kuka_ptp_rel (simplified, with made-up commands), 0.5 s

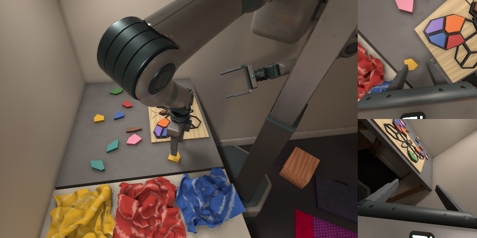R joints -46 23 -25 116 118 -1 12, 232 -85 57, 74 54 -40, 65 -39 66, 128. L joints 16 82 -89 129 22 -49 -87, 172 436 38, 1 0 -100, 31 -95 0, 64. Torso joints 927. Base. Camera -126 853 691, 42 -59 -69, -78 -62 5

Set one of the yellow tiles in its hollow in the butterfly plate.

R: PTP_REL {A1 -0.07, A2 -0.07, A3 0.12, A4 -0.02, A5 -0.01, A6 -0.15, A7 -0.03}
L: PTP_REL {A1 -1.35, A2 -0.47, A3 -0.56, A4 -2.01, A5 -1.85, A6 1.68, A7 1.44}
